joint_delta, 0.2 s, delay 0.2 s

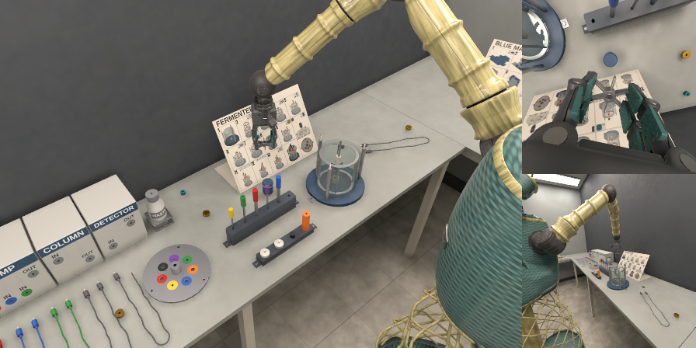R joints 136 28 11 97 -40 -46 84, 773 -371 237, 1 0 -100, 91 41 0, 47. Torso joints 723. Base. Camera 408 684 1112, 25 -69 -68, -95 -31 -3

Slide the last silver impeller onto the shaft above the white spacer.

R583496411605517554648491 B500500500
